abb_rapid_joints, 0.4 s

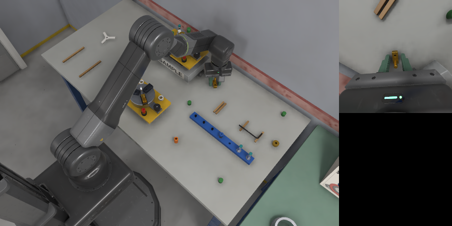R joints 1 62 57 0 61 130, 707 -81 18, 0 0 -100, -75 66 0, 30. Torso joints 487. Base. Camera 34 -464 1068, 35 35 -87, 69 -72 -1
MoveAbsJ [1.3,62.3,57.0,-0.3,60.9,130.0], vmax, fine, tool0;
g_MoveTo 30.4;
Set_torso [487.1];
Set_base [0.0,0.0,0.0];

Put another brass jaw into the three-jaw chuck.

MoveAbsJ [1.3,61.9,57.3,-0.3,61.0,129.8], vmax, fine, tool0;
g_MoveTo 0.3;
